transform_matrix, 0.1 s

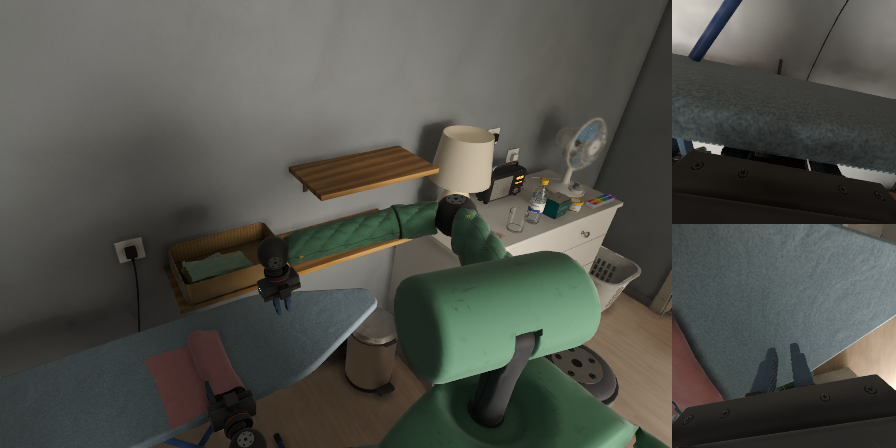R 752 -28 90, 0 -11 -99, 0 -99 11, 19. L 663 196 -2, 100 0 0, 0 100 3, 56. Base. Camera -119 344 975, 72 -45 -53, -50 -86 4
right matrix: 1.000 0.003 0.000 0.752 0.003 -0.994 -0.108 -0.028 0.000 0.108 -0.994 0.090; gripper: 0.019
left matrix: 0.001 0.005 1.000 0.663 0.030 1.000 -0.005 0.196 -1.000 0.030 0.001 -0.002; gripper: 0.056
base: 0.000 0.000 0.000

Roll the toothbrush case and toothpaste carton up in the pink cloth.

right matrix: 1.000 0.003 0.000 0.752 0.003 -0.994 -0.109 -0.028 -0.001 0.109 -0.994 0.090
left matrix: 0.000 0.005 1.000 0.663 0.004 1.000 -0.005 0.197 -1.000 0.004 0.000 -0.002; gripper: 0.051
